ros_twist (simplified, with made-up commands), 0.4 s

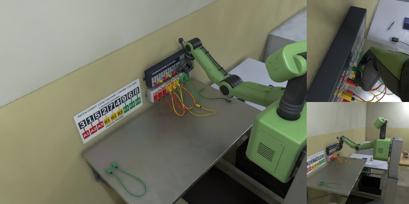R 748 -172 177, 36 57 -74, 10 -81 -58, 1, tips 17 36 105, 18 58 108, 6 45 62, -10 44 56. Base. Camera -185 671 1030, 63 -43 -65, -62 -78 -8

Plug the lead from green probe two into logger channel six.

twist: {linear: {x: 0.008, y: 0.000, z: 0.001}, angular: {x: 0.00, y: 0.01, z: -0.01}}
gripper: {position: 0.000}
thumb: {thumb_x: 0.000, thumb_y: 0.000, thumb_z: 0.000}
index: {index_x: 0.000, index_y: 0.001, index_z: 0.003}
middle: {middle_x: 0.000, middle_y: 0.000, middle_z: 0.000}
ring: {ring_x: 0.000, ring_y: 0.000, ring_z: 0.000}
cmd_vel: {linear: {x: 0.000, y: 0.000}, angular: {z: 0.000}}
